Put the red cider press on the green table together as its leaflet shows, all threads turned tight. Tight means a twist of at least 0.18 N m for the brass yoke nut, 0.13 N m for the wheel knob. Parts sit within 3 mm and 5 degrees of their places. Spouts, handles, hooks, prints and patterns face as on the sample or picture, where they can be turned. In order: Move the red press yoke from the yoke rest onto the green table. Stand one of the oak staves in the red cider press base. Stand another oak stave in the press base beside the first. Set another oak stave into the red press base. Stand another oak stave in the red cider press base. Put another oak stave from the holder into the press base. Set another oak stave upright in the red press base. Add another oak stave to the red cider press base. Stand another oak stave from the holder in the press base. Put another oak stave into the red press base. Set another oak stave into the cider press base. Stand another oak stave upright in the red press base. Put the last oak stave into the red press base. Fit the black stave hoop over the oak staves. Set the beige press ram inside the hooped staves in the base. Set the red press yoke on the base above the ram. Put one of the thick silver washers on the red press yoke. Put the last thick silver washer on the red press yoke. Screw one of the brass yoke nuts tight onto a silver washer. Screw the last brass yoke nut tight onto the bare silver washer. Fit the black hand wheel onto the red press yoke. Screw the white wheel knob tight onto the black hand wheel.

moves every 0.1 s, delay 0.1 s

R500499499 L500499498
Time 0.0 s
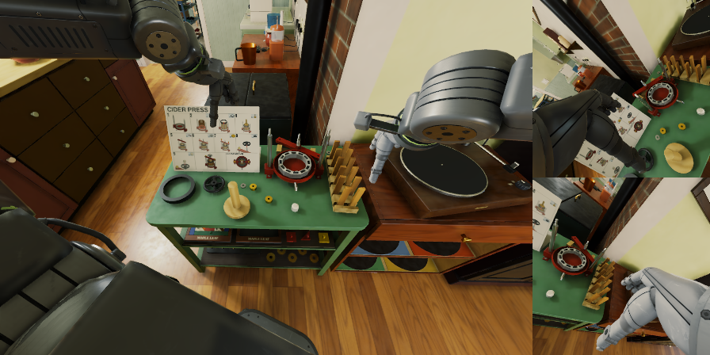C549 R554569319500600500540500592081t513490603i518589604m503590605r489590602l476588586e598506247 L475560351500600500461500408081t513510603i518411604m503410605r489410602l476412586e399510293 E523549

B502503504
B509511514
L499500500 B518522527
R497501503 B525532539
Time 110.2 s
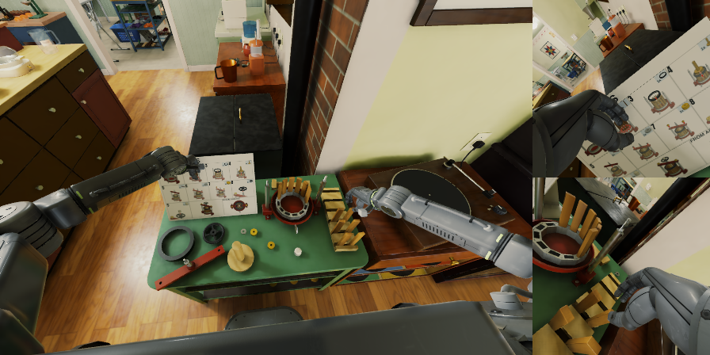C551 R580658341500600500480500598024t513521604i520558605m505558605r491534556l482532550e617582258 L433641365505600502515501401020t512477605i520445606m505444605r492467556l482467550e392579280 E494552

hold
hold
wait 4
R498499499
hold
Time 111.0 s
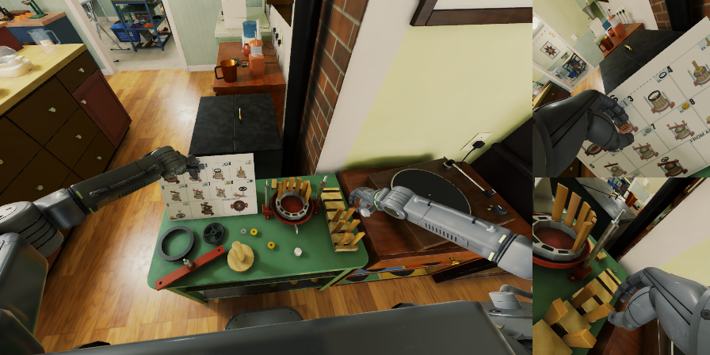C551 R583659340501600500482500598024t513521604i520558605m505558605r491534556l482532550e618581258 L433641365505600502515501401020t512477605i520445606m505444605r492467556l482467550e392579280 E494552

hold
hold
hold
R499509499500500501500
R500519499499500501500t500503500i500497500m500497500
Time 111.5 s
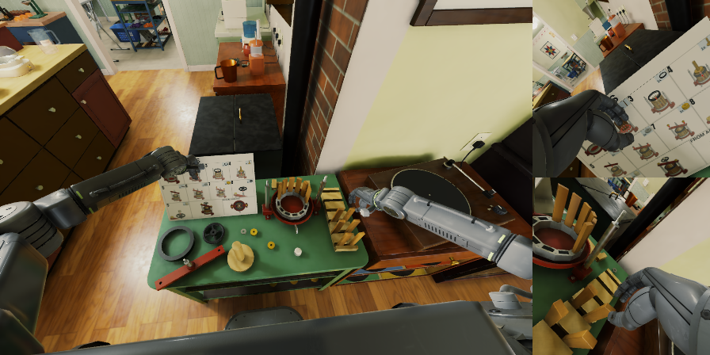C551 R582659341501600500482500598024t513521604i520558605m505558605r491534556l482532550e618582258 L433641365505600502515501401020t512477605i520445606m505444605r492467556l482467550e392579280 E494552

R500525499t500505500i500495500m500495500
R500525499t500505500
R499517499t500504500i500495500m500495500
Rt500504500i500495500m500495500
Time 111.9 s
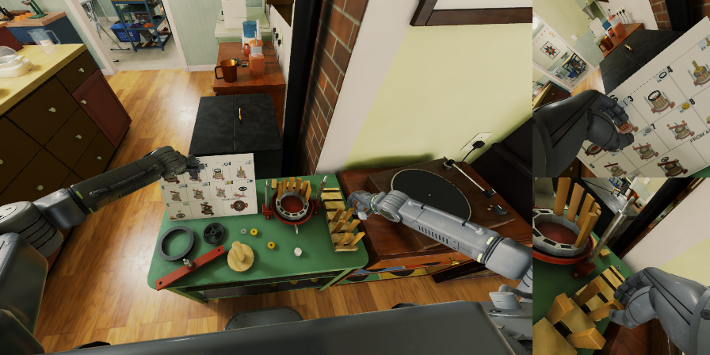C551 R582666341500600499482501598016t513525604i520553605m505553605r491534556l482532550e615586258 L433641365505600502515501401020t512477605i520445606m505444605r492467556l482467550e392579280 E494552

Rt500504500i500495500m500495500
Rt500504500i500495500m500495500
Rt500501500i500495500m500495500
Rt500503499i499498499m500499499
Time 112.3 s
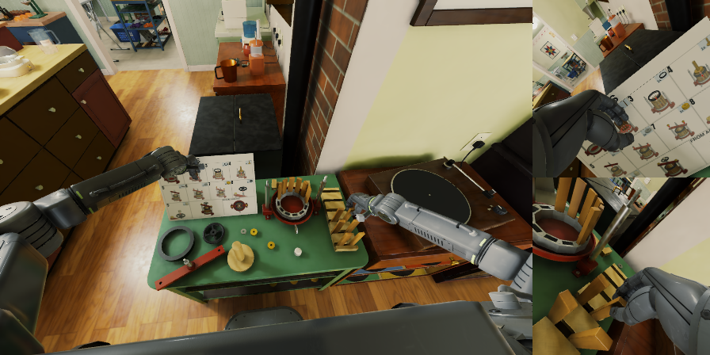C551 R582668341500600499482501598008t513528605i520549606m505549605r491534556l482532550e615587259 L433641365505600502515501401020t512477605i520445606m505444605r492467556l482467550e392579280 E494552

R500492499t500509497i499497498m500498498r500500498l500501499
R500478499t501514495i498497498m500497497l501500498
R500464499501496500500i499495498r500500497
R500453498503489500500m499494498l501501498
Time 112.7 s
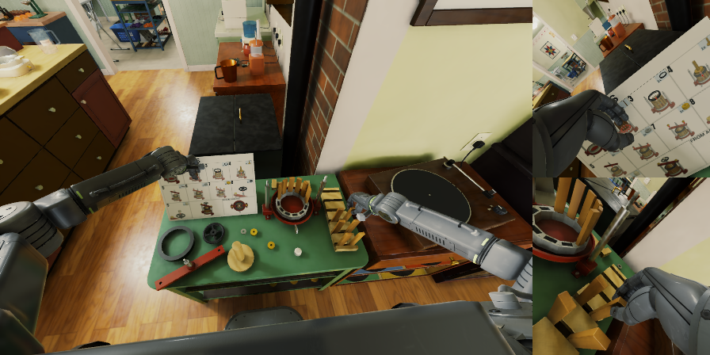C551 R582666340500600499482501598006t513529604i520548605m506548605r491534554l482533549e615586258 L433641365505600502515501401020t512477605i520445606m505444605r492467556l482467550e392579280 E494552

R499449498504482500500i499494498r500500498l501500498
R499447498505478500500t501511497r500500498
R497448498505476500500m500494497r500500498l500500498
R493448497505476500500
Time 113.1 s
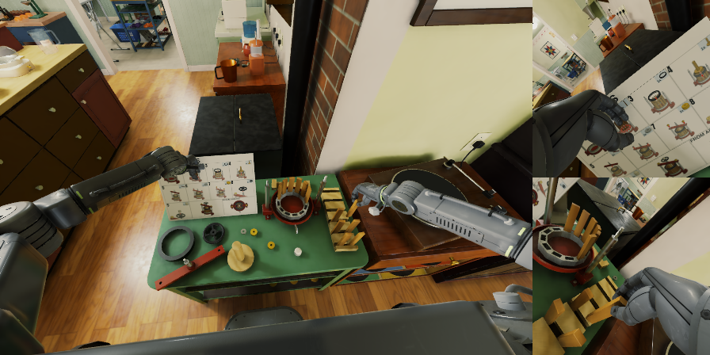C551 R582650341500600503467497594005t513530604i520548605m505548605r492534552l483533546e621574258 L433641365505600502515501401020t512477605i520445606m505444605r492467556l482467550e392579280 E494552

R483454496505476500500r500500498l500500498
R471463494505476501500
R460477492505476501500r500501498l500501498
R453491491505476502500
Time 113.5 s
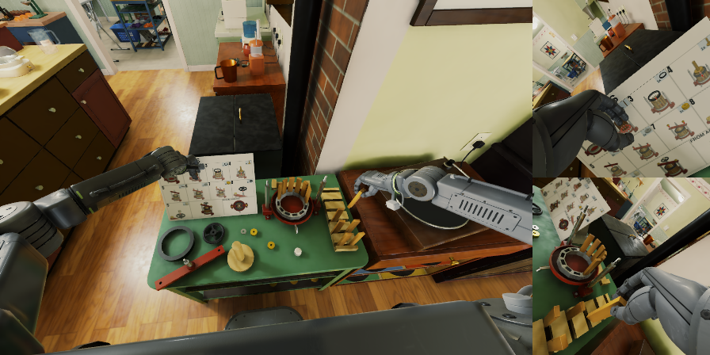C551 R578635340499600509443492582005t513530604i520548605m506548605r492533550l482533544e623564257 L433641365505600502515501401020t512477605i520445606m505444605r492467556l482467550e392579280 E494552

R450502492505476502500
R450509494505477503500
R450512497505477503500r500501499l500501500
R450514500505477503500e482533522
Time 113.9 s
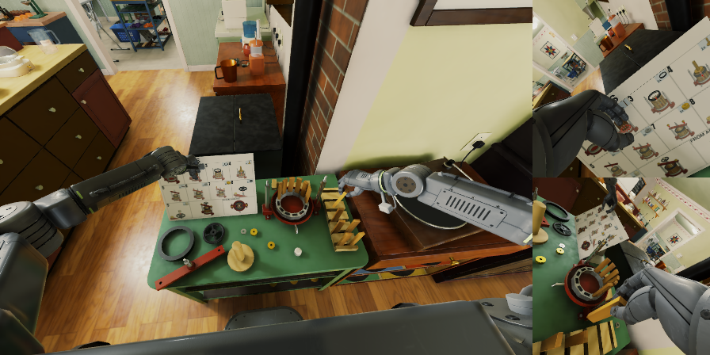C551 R562634338494599513423487562005t513530604i520548605m506548605r492534548l482534543e621570260 L433641365505600502515501401020t512477605i520445606m505444605r492467556l482467550e392579280 E494552

R450514504504476503500
R451514509504476503500
R453514513504477503500
R454514517504477504500
